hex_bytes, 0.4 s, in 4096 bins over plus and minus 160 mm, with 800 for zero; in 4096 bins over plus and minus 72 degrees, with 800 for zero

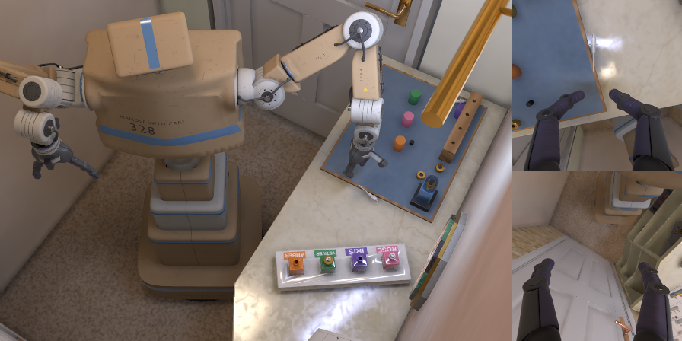R -507 1361 724, 0 100 0, 100 0 -1, 126, tips 0 -74 146, 0 74 147. L 269 1626 877, 0 100 -1, -68 -1 -73, 37, tips 0 27 146, 0 -26 146. Base. Camera 2571, -2 88 47, 100 2 0

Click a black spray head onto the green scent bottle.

8008008008008008000008008008008008008006202DE8868017FC454B5B800800800800800800800800800
